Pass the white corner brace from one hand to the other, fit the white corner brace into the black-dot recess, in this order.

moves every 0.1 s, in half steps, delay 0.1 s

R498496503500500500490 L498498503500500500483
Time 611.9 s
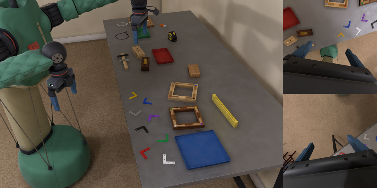C537 R416674475500600500537500593110e301638425 L491661588500600500463500407110e477628712

R503500502499504497500
R512504500499510497481 L498498503500500500465
R527510495502522494500
R542518493502536489490 L501498503500500500475
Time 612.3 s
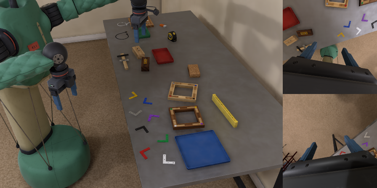C537 R418675475502600500542499591091e302638425 L490661588500600500463500407075e477628712

R554526489502548485500
R563528486502556482491 L498496503500500500483
R571532485506560480500e535502501
R572532486508560479490e535502501 L498496503498500499483
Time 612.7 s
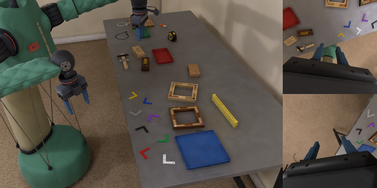C537 R431682471513599499573491568072e306640425 L491661588500600501463500407040e477628712

R570530487510560480500e539506501
R571530485511560479500e539508501
R569530484514560478500
R571532485517560477500
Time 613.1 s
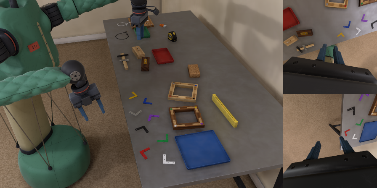C537 R446689467527596498593475528062e312640425 L491661588500600500463500407023e477628712

R571532485518558478500
R572532484521558478500
R571530485523556479500
R571530485526556478500e545514504
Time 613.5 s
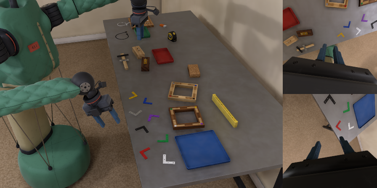C537 R462697463541591497590460482062e319644425 L491661588500600500463500407023e477628712

R570528487526554478500 L498498503
R571528485528554478500
R568530486530552479500
R569530484533550478500
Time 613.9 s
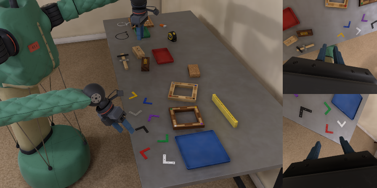C537 R478705459553585496566456440062e326648425 L491661588500600500463500407023e477628712

R571530485534550476500
R571530485535550477500e550530510
R571528485538548477500
R569526484538546477500
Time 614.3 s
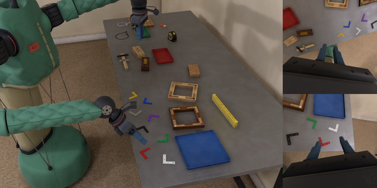C537 R496713455566575495526471408062e337656427 L491662588500600500463500407023e477629712

R565528487537542478500
R561532489536538480500
R553532491530530483500
R542534493519520488500
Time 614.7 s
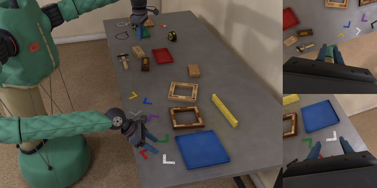C537 R508720452574567494499493400062e343663429 L491661588500600500463500407023e477629712

R530534498510510492500e540526516
R519532500505504496500e534520514
R511522502
R505516503
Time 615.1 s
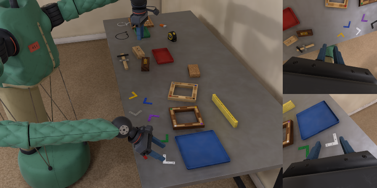C537 R514728450576564494492501400062e348669431 L491661588500600500463500407023e477628713

R502504501
hold
R499496502
hold
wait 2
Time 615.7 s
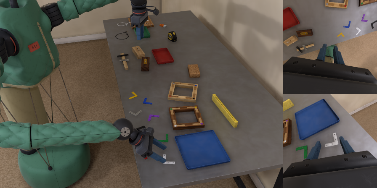C537 R515730450576564494492500400062e350670431 L491661588500600500463500407023e477628713

R498496503
R497494505 L498496503
R497492505 L497494505
hold
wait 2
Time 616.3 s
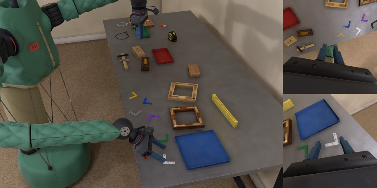C537 R514729451576564494492500400062e349670431 L490661589500600500463500407023e477628713

R499502502
R502506501
R503512499
R503516499498498499500
R502516501
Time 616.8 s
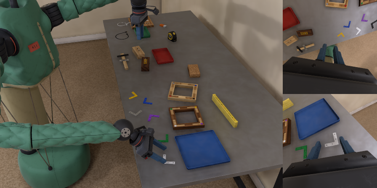C537 R515731450576564494492500400062e350671432 L490661589500600500463500407023e477628713

R502514501
R501506503
R500502504
hold
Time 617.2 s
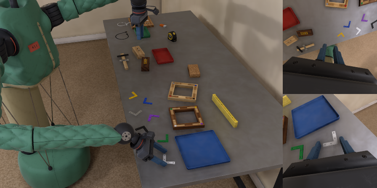C537 R516735450577564494493500400062e351673432 L490661589500600500463500407023e477628713

hold
R498502503499500502495
hold
hold
R499502502499500502495 L499498502
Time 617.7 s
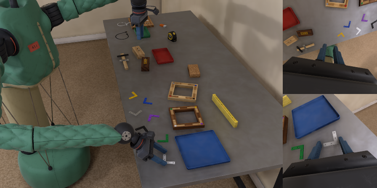C537 R516735450577564494493500400057e351673432 L490661589500600500463500407023e477628713

hold
R500502500500500500495
hold
R499502502499500502495
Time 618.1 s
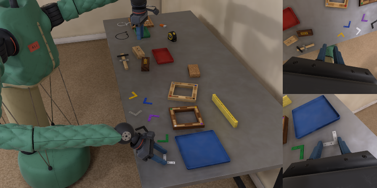C537 R516735450577564495493500400049e351673432 L491661589500600500463500407023e477628713

hold
R499502502500500500495
hold
R499502502499500502504
hold
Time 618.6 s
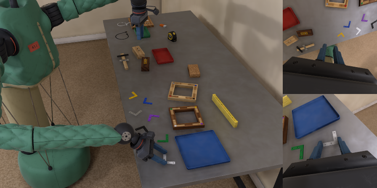C537 R516735450577564495493500400049e351673432 L491661589500600500463500407023e477628713

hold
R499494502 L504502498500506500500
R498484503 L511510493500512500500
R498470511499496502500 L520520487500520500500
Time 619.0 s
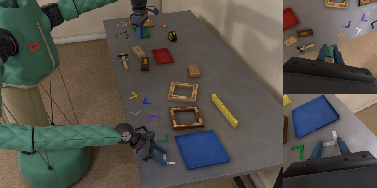C537 R516735450576564495493500400049e351673432 L491661588500600500461500408023e477628712

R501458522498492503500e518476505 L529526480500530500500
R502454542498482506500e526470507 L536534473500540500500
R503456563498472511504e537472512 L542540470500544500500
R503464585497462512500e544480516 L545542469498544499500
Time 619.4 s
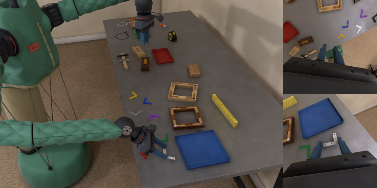C537 R516727456574567501503499400050e353666432 L499669582500600500439500421023e480634705

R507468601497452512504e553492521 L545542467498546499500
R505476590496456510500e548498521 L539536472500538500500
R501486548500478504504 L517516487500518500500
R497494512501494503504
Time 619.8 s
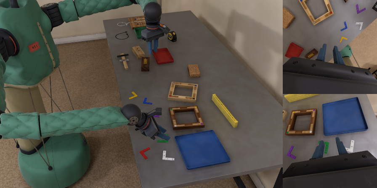C537 R518722473566573520531497405038e359663434 L507677576499600500419500441023e482638699

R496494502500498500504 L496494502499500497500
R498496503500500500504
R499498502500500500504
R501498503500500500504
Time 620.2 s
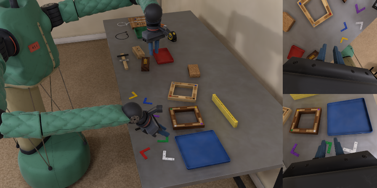C537 R518721475565573522534498406026e359663434 L507677575500600500418500443023e482638699

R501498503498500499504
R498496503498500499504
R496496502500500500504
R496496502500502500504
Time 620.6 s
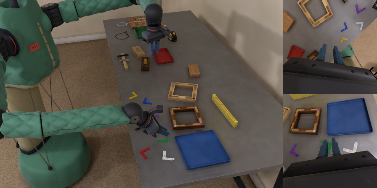C537 R518721475565573522534498406014e359663434 L508678575500600500418500443023e482638699

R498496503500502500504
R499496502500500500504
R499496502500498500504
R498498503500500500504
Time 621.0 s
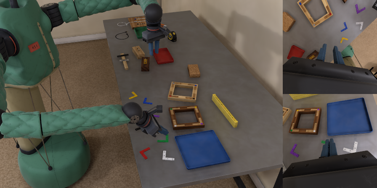C537 R518721475565573522534498406002e359663434 L508678575500600500418500443023e482638699

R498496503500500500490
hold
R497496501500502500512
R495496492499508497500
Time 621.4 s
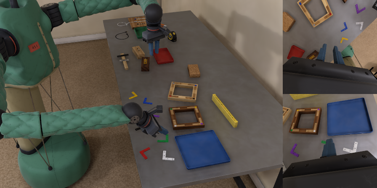C537 R518721475565573522534498406000e359663434 L508678575500600500418500443023e482638699

R493494481500516496525
R487494464502528494500
R484494447501540491512
R481496443502544489500
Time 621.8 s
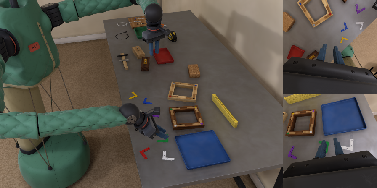C537 R516721469569571514522498402025e355662433 L508678575500600500418500443023e482638699

R484502443503544488513
R493516458504532490500
R503524473502520494512e516526508
R507528488499510497500e524518510
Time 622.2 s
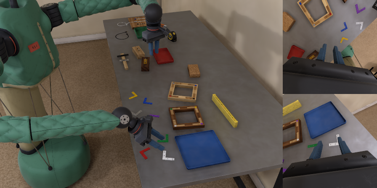C537 R513723458576565494492500400050e350666431 L508677575500600500418500443023e482638699

R509524496
R507516500
R504508505
R500502504
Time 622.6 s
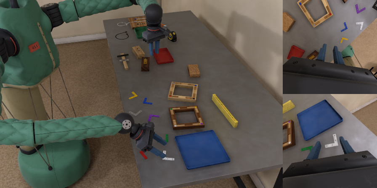C537 R515729455576564490488500401062e352668432 L508678575500600500418500443023e482638699

hold
R499498502
hold
hold
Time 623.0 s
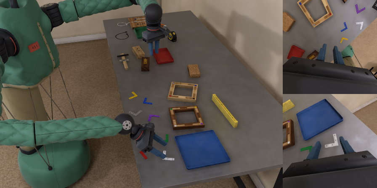C537 R516729455576564490488500401062e352669432 L508678575500600500418500443023e482638699

hold
R498500503
R498504503
R499510502
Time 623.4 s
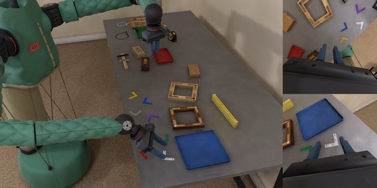C537 R516731456576564490488500401062e352670432 L508678575500600500418500443023e482638699

R499516502500502500500
R501516503
R501512503
R499506502
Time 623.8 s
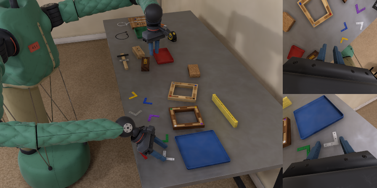C537 R516734455576564490487500401062e353672433 L508678575500600500418500443023e482638699

R496502502
hold
R499500502500500500500
hold
R499500502500500500495
hold
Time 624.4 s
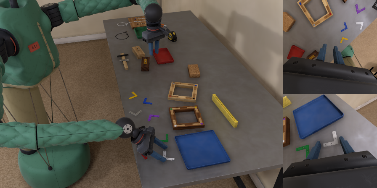C537 R516735455576564490487500401062e353672433 L508678575500600500418500443023e482638699

hold
R498500503500500500495
hold
R498500503499500502495
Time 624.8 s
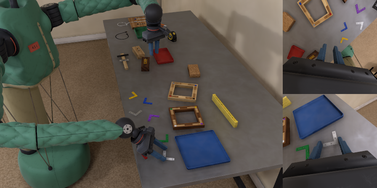C537 R516735455576564490487500401052e353672433 L508678575500600500418500443023e482638699

hold
R498500503502500501495
hold
R499500502500500500495
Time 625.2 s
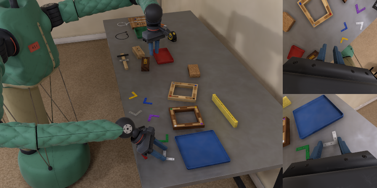C537 R516735455576564490487500401049e353672433 L508678575500600500418500443023e482638699

hold
R498500503499500502504
hold
hold
R498492503 L503500499500506500500
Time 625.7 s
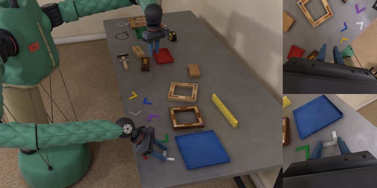C537 R516735455576564490487500401049e353672433 L508678575500600500418500443023e482638699

R500480504500498500500e516490505 L509504496500512500500
R501464513500494500500e520482506 L520512491500522500500
R501454529501490503500e520478506 L527516487500532500500
R504452554500482504500e530472509 L535522482500540500500
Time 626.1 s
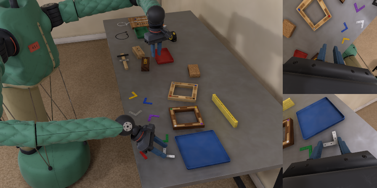C537 R516730457576564492490500401049e353670432 L511680573500600501411500454023e483639697

R506458577498472506500 L542526479498544499500
R509464595497466508500 L543526477498546499500
R510468608499460509500 L543526477500546500500
R511468618500456507500 L545526477500548500500
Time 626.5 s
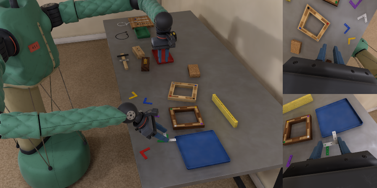C537 R519721478572569511516499401049e359662434 L522687567499600500400500491023e485644688

R509468614501458503500e555494525 L543528477498548499500e508518450
R507468616502456501500 L541528476498548499500
R507468613502456501500 L540522478498546499500
R507468616503456499500 L539526475499546497500
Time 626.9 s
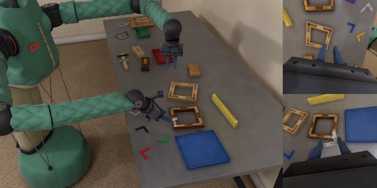C537 R521716499564570531544500410049e366660437 L530693562499600500403499523023e485646682

R508470611503458499500 L535526475499540497500
R507470613502458497500 L523524474500532500500
R508470611504458493500e562536544 L508520472498522499500
R505470605506462494500e561538546 L493518470498512499500
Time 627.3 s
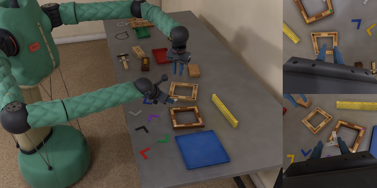C537 R523710524552568551570500429049e377664444 L537699555499600500413499549023e486650673

R504472592506466494500e555538544 L484518469
R503480566505476496500e545534538 L480518471501502498500
R503484540502486497500e534520529 L481516474
R500492519501494498500 L484514480
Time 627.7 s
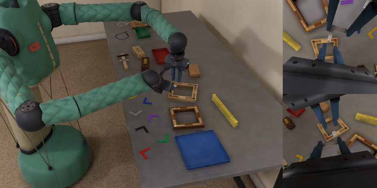C537 R525705541541564565584500446049e387669451 L534704548500600500415500553023e486652666

R497496508501498498500 L489512488
L495508497
L497506501e498506485
Le499506483
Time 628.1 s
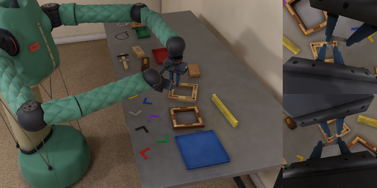C537 R525705542541564565585500447049e388670452 L532707546500600500415500553023e486654665

L499498502
hold
hold
hold
